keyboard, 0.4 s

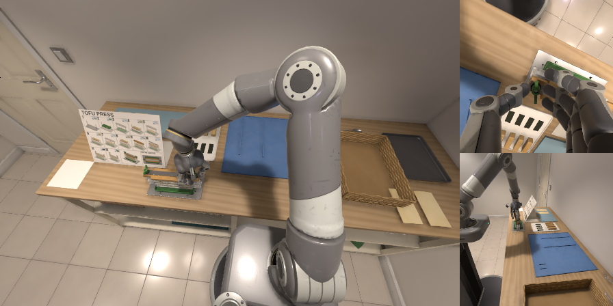R -157 705 378, 0 100 0, -96 0 -26, 22, tips 0 -23 175, 30 22 178, 0 22 177, -30 22 178. Base. Head 10 55. Camera 873, 0 82 57, 100 0 0

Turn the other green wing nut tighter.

> f11 w1 x5 thumb 0 3 -1 index 0 -2 0 middle 0 -1 0 ring 0 -2 0
